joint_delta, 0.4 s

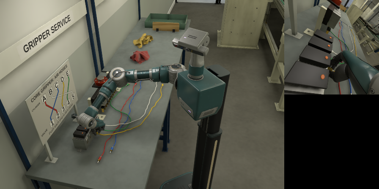R joints 85 33 -114 65 -91 100 -4, 554 -295 50, 7 -7 -99, -78 -62 -1, 7, tips 14 35 124, 24 57 126, 5 58 125, -10 43 56, -22 42 51. Torso joints 762. Base. Camera 722 897 1164, -31 -75 -58, -91 41 -4

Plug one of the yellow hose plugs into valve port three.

R497482499458488494490493t504528488i497483493m500485493r500500500l500500500 B500500500
